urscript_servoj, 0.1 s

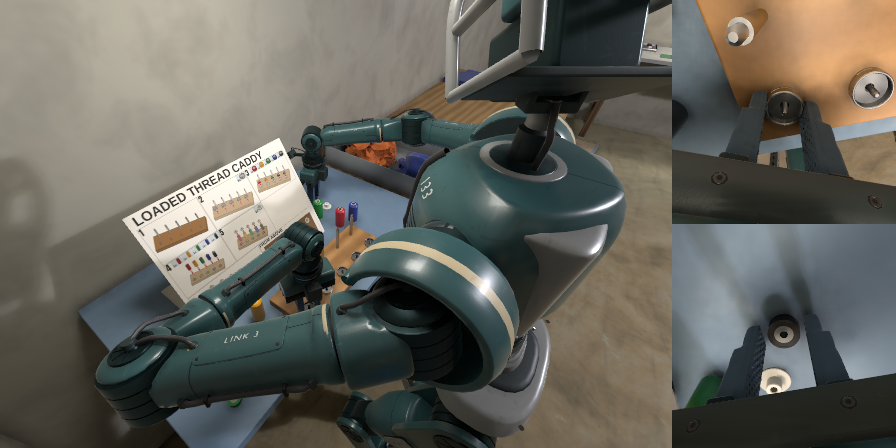R joints 73 30 -84 63 79 -80 15, 577 -220 18, 1 2 -100, 31 -95 -2, 33. L joints 72 43 -96 131 68 -85 62, 302 131 37, 0 0 -100, -45 -89 0, 29. Torso joints 400. Base. Camera 13 425 656, 44 -60 -67, -81 -59 0
servoj([1.2796, 0.5310, -1.4739, 1.1015, 1.3832, -1.3926, 0.2540]) # right
rq_move(177) # right
servoj([1.2643, 0.7573, -1.6802, 2.2780, 1.1916, -1.4814, 1.0822]) # left
rq_move(189) # left
set_torso([0.400])
set_base([0.000, 0.000, 0.0000])

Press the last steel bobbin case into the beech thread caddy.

servoj([1.2793, 0.5306, -1.4741, 1.1006, 1.3831, -1.3917, 0.2538]) # right
servoj([1.2624, 0.7600, -1.6792, 2.2770, 1.1919, -1.4777, 1.0772]) # left
rq_move(216) # left
set_base([0.000, 0.000, 0.0002])
